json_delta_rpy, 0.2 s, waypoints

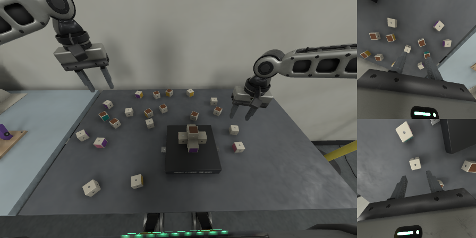R 438 -260 890, -1 0 -100, 21 98 0, 50. L 481 252 1012, 1 0 -100, -30 96 0, 50. Base. Head -2 49. Camera 118 -2 1245, 66 -2 -75, -3 -100 0

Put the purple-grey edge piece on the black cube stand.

{"right": {"position": {"x": 0.6, "y": 0.0, "z": -22.2}, "rotation": {"roll": 0.1, "pitch": -0.4, "yaw": 0.4}}, "left": {"position": {"x": -20.1, "y": 46.3, "z": 0.2}, "rotation": {"roll": 0.0, "pitch": 0.3, "yaw": 7.7}}}
